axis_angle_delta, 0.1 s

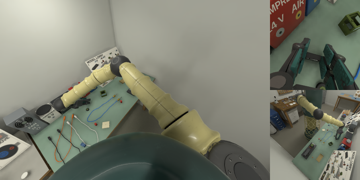R 689 309 803, 57 -33 -75, -48 -87 1, 33. Base. Camera 126 -18 1490, 64 -15 -75, -23 -97 0

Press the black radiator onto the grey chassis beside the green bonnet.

position: 0.0 0.0 0.0; gripper: 2.5
base: 0.0 0.0 0.0
